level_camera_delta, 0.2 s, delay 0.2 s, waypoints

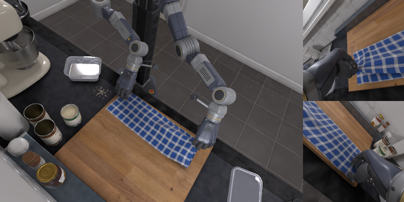R -22 807 554, -2 100 -4, -41 -4 -91, 25, tips 15 26 125, 21 66 125, 4 67 125, -12 66 122, -28 69 109. L 281 762 300, -1 100 -5, 39 5 92, 0, tips 15 -39 124, 21 -53 126, 4 -51 125, -13 -47 122, -27 -49 110. Camera 1754, 10 83 54, 99 -12 0

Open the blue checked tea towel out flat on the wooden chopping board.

R498502494500500500491t500504500i500497500m500496500r500497499l500496500 L500500499502500501500t502482493i499512495m501505498r500499500l500498500
